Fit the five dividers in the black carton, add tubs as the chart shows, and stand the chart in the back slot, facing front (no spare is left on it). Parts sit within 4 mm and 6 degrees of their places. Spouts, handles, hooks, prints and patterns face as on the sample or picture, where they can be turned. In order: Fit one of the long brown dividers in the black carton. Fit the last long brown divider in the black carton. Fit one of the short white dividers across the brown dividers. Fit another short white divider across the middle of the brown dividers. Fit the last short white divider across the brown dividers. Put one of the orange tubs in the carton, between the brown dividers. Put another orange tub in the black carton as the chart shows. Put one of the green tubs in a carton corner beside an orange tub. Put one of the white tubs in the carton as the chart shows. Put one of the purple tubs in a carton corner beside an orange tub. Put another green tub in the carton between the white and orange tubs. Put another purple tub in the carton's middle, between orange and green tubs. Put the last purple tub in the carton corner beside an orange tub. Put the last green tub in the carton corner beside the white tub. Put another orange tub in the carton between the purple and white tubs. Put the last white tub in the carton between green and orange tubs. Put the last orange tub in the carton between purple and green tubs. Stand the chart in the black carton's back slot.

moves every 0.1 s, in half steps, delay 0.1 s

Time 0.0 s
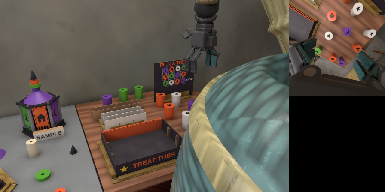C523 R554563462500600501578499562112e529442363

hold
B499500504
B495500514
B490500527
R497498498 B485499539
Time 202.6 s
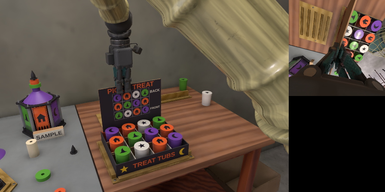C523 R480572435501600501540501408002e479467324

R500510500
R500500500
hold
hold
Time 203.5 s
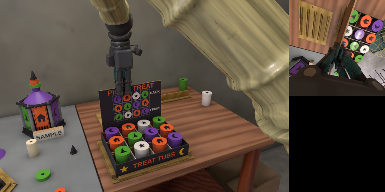C523 R480573435500600501540501408003e479467324

hold
R500498500
hold
R500482500
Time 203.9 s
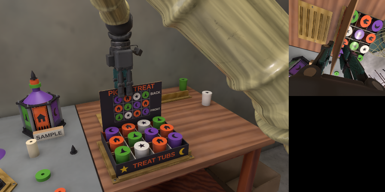C523 R480573435500600501540501408030e479467324

R498462499
R502436494
R506418485e521476466
R505434486e527472477
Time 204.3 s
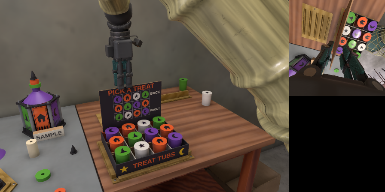C523 R480560434500600501540501408030e483463319

R502472494e539462503
R502498501498500499500e547458520
Re550458522
R499498497e550460522
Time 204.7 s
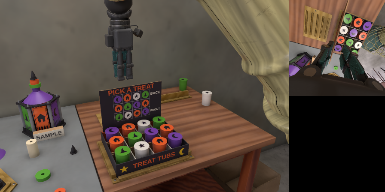C523 R481557433501600501540500408030e493454321

Re550462522
Re551464525
Re550466527
R503494492500500500530e548468515
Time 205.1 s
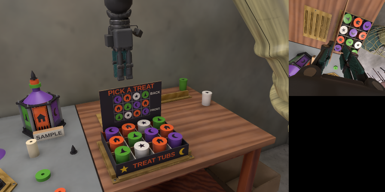C523 R481557433501600501540500408030e504446327

R514478466e540472476
R522466450
R519468455
R511482473
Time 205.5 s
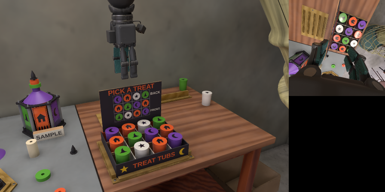C523 R484551425501600501540501408060e511441319

R504494491
hold
hold
hold
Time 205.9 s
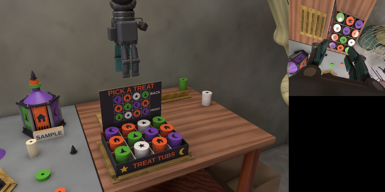C523 R485550423501600501540500408060e511441317

hold
hold
hold
hold
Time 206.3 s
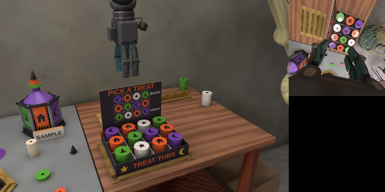C523 R485550424501600501540500408060e511441318

hold
hold
hold
hold
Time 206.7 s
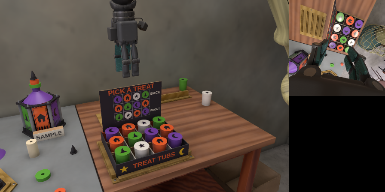C523 R485550424501600501540500408060e511441318

hold
hold
hold
hold
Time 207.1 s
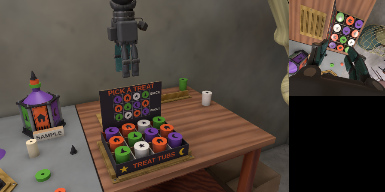C523 R485550423501600501540500408060e511441318

done
